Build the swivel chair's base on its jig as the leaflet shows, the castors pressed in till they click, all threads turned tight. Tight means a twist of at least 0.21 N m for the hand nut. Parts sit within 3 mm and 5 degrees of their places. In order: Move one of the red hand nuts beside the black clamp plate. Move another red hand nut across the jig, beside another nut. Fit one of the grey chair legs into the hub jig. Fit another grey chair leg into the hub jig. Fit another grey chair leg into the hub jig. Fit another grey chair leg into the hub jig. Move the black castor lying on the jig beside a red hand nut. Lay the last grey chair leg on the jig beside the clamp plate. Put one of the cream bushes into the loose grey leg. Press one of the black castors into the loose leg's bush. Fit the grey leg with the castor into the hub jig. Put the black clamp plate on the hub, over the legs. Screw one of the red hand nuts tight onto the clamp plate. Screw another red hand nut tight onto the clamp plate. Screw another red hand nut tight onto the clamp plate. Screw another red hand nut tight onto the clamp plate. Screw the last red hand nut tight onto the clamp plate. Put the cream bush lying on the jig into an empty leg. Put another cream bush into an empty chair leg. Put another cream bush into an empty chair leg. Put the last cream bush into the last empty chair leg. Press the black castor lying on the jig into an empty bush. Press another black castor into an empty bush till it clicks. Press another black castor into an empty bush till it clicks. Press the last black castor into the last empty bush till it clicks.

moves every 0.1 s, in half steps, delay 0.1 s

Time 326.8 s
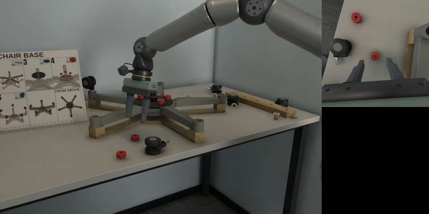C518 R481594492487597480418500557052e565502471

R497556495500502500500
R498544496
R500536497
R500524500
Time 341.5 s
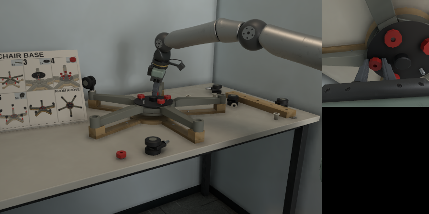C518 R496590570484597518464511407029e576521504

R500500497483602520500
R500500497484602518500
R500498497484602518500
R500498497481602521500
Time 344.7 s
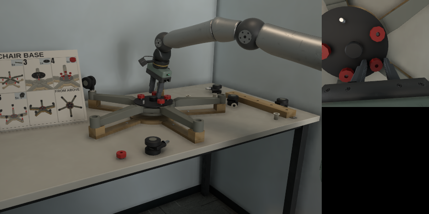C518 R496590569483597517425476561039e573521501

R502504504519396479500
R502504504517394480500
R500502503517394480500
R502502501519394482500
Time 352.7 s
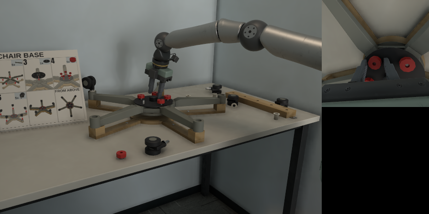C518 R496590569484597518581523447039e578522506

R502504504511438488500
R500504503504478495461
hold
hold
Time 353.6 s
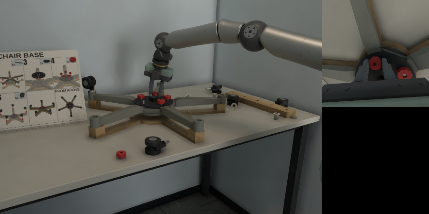C518 R496590569484597518585522453030e578522506

R502502501483602520500
R502502501483602520500
R503502500484602518500
R501502498484602518500
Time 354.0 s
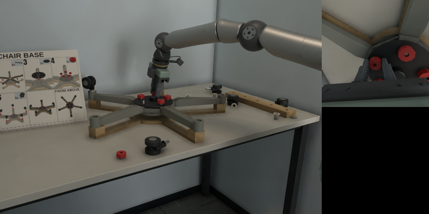C518 R496590570484597518525521406030e577521505

R501502498483602517500
R501500498481600518500
R501500498483600520500
R501500498484600518500
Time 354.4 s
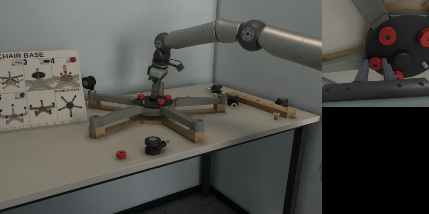C518 R496590570484597518451508413029e576521504

R500498497483600517500
R500498497483602520500
R500498497481602521500
R498498499481600521500
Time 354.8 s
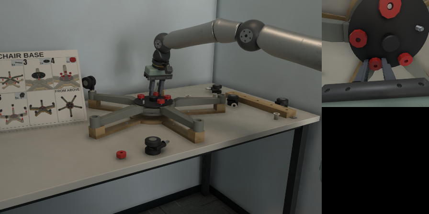C518 R496590570485597519405491472029e574522502

R498498499481600521500
R500500497483602522500
R500500497483602522500
R498502496483602522500
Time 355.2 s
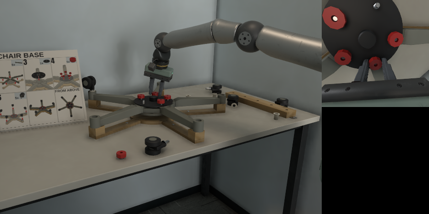C518 R496590570485597518414478546030e573522501

R498502496483602520500
R497502497483600520500
R497502497483600520500
R497502497483600520500
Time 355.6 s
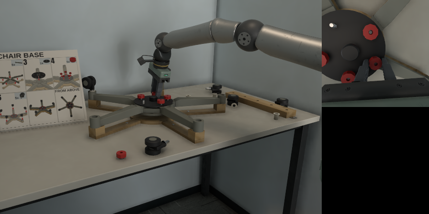C518 R497590570484597518473479594030e572522500

R497502497483600520500
R496500499484600518500
R496500499488576514500
R496500499495536509500
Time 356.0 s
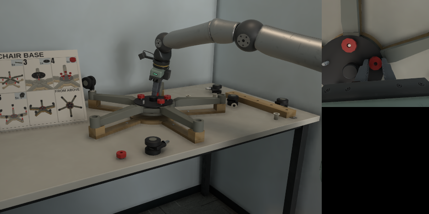C518 R496590570485597517540490591029e571522499

hold
hold
R497500500500498500511
hold
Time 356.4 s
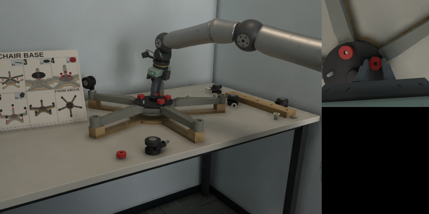C518 R496590570484597517555494584028e571522498

hold
hold
R500498500501494498500
R500498500508458491500
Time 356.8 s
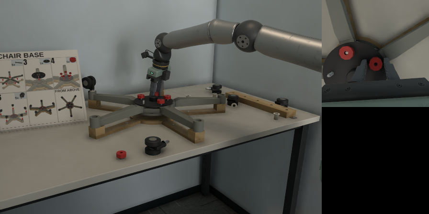C518 R496590570484597517554494584039e571522498

R500500500515418486500
R500500500516402482500e512494511
R500500500516400482500
R502502501516400482500
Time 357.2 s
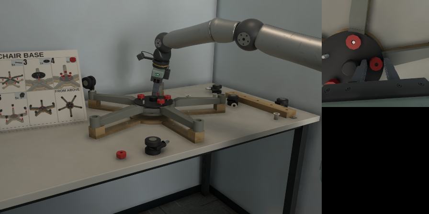C518 R496590569484597518495481598039e573521500

R502504501517398480500
R503504503517398480500
R503504503516400482500
R503504503516400482500
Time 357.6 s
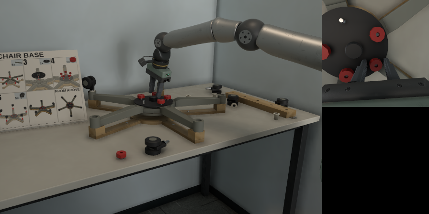C518 R496590569484597518426476563039e574521501

R502504504517400480500
R502504504519400482500
R500502503517398483500
R499502502516398482500
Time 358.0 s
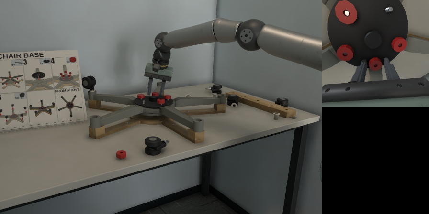C518 R496590569484597518402486489039e575521503

R497500500516400482500
R498498499517400483500
R500498500517400483500
R500500500517398480500
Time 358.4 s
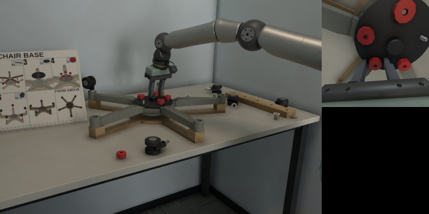C518 R496590570484597517430501429039e576521504

R500500500517398480500
R500500500516400482500
R500500500516400482500
R500502500517400483500
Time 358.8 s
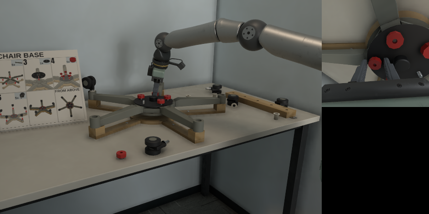C518 R496590569484597517511519402039e577522505

R502502501517406483500
R503504503511442488500
hold
hold
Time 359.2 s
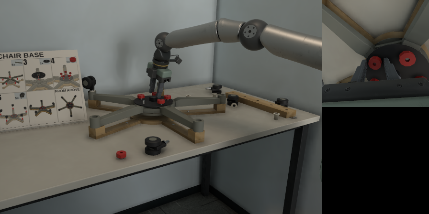C518 R496590569484597517562524425039e578522506

R502502501500500500461
hold
hold
hold
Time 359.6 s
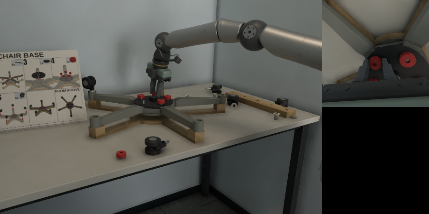C518 R496590569484597517562524425030e578522506

R502502501499508502500
R502502501493544508500
R502502501487584515500
R502502501484602518500
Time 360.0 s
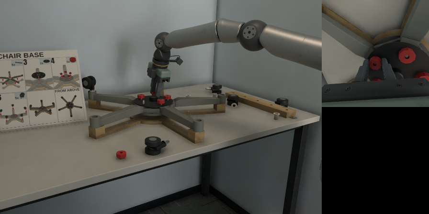C518 R496590570484597517534522408030e577522506

R500502500484604518500
R501502498483604520500
R501502498483604520500
R501502498481602518500
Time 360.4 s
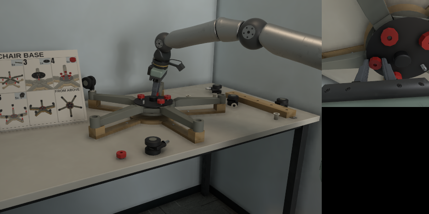C518 R496590570484597518455509411029e576520504

R501500498481602518500
R498500499483602520500
R498498499483602520500
R498498499481602521500
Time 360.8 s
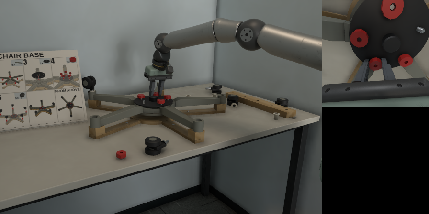C518 R496590570485597519405492469029e574521502

R498498499481602521500
R498498499483602522500
R500500497483604522500
R500500497483604522500
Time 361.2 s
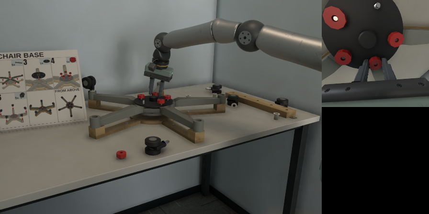C518 R496590570485597518414478546030e574522501

R497502497481602521500
R497502497481602521500
R497500497483602520500
R497502497484604521500
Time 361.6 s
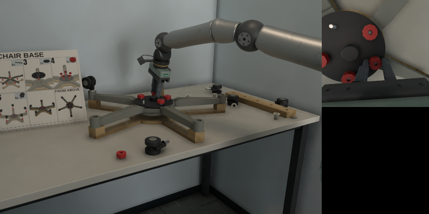C518 R496590570485597517476479595030e573522500

R497500497486596519500
R496500499489558512500
R497502500496520505500
R498502499
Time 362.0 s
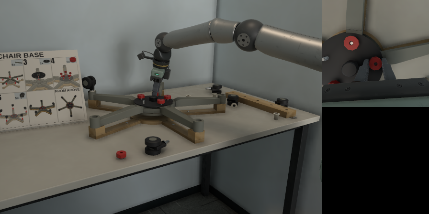C518 R496590570484597517522486597029e572522499

hold
hold
R498502499500502500510
R498502499500502500506
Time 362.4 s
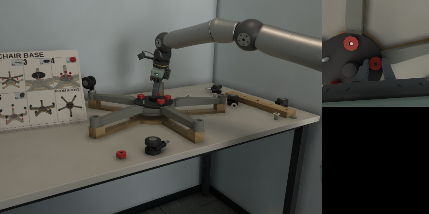C518 R496590570484597517522486596034e572521499

hold
hold
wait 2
R500490500
R500478500
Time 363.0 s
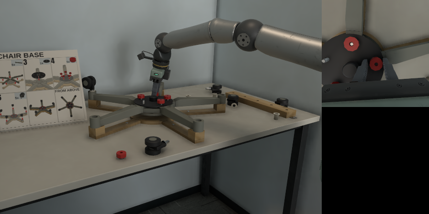C518 R496590569484597518523486596035e572521499

R500460500500498500500
R500448497501496498500
R496452483504482495500
R492464466505466491500
